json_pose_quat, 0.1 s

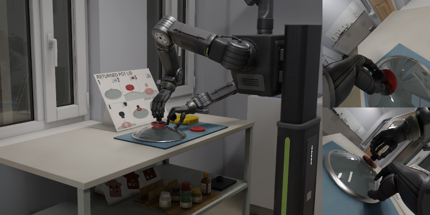R 475 45 43, 25 47 -85, 40 75 53, 18, tips 13 18 104, 13 61 106, 5 36 63, -8 34 56, -18 33 50. L 479 141 104, 1 0 -100, 3 -100 0, 35, tips 12 -16 104, 18 -63 106, 3 -64 106, -10 -57 102, -23 -59 92. Base. Camera -732 1701 494, 60 -78 -18, -79 -61 0
{"right": {"position": [0.475, 0.045, 0.043], "rotation": [0.066, 0.231, 0.933, 0.266], "gripper": 0.018, "thumb": [0.013, 0.018, 0.104], "index": [0.013, 0.061, 0.106], "middle": [0.005, 0.036, 0.063], "ring": [-0.008, 0.034, 0.056], "little": [-0.018, 0.033, 0.050]}, "left": {"position": [0.479, 0.141, 0.104], "rotation": [0.000, 1.000, 0.017, 0.003], "gripper": 0.035, "thumb": [0.012, -0.016, 0.104], "index": [0.018, -0.063, 0.106], "middle": [0.003, -0.064, 0.106], "ring": [-0.010, -0.057, 0.102], "little": [-0.023, -0.059, 0.092]}, "base": [0.000, 0.000, 0.000]}

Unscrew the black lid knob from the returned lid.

{"right": {"position": [0.475, 0.046, 0.040], "rotation": [0.066, 0.231, 0.933, 0.268], "gripper": 0.021, "thumb": [0.015, 0.016, 0.106], "index": [0.012, 0.061, 0.105], "ring": [-0.009, 0.034, 0.056]}, "left": {"rotation": [-0.004, 1.000, 0.000, 0.000], "gripper": 0.036, "thumb": [0.012, -0.014, 0.104], "index": [0.018, -0.065, 0.106], "middle": [0.003, -0.065, 0.106], "ring": [-0.010, -0.058, 0.102], "little": [-0.023, -0.060, 0.092]}}
